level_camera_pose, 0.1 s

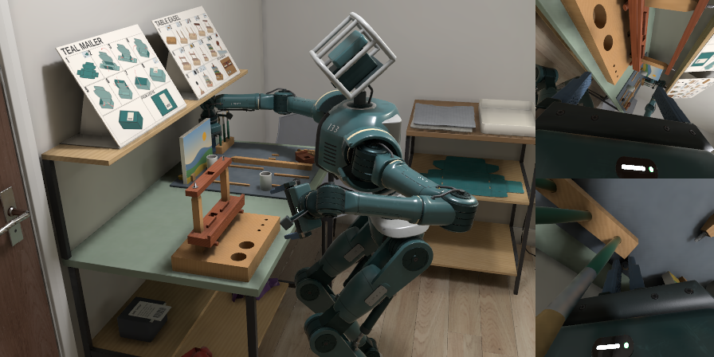R -253 801 2204, -1 99 12, 56 11 -82, 14. L 21 656 1305, -51 49 71, -28 -87 41, 110. Base. Camera 835, -1 39 92, 100 3 0
R437700801499599512556511418014 L505664576449549571472413541110 B500500500

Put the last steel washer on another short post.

R436700801497599514557513419000
